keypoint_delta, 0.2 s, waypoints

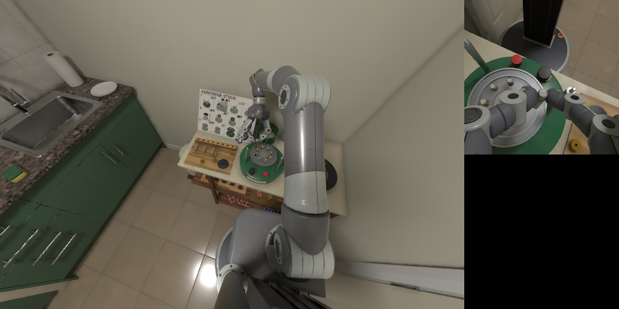R 131 638 508, 0 76 -65, -100 -6 -7, 6, tips 0 -16 175, 30 95 176, 0 14 178, -30 100 174. Base. Camera 1709, 0 84 54, 100 0 0

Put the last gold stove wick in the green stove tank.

R511547504493493491506494492t500506498i500499500m500489496r500500500 B500500500
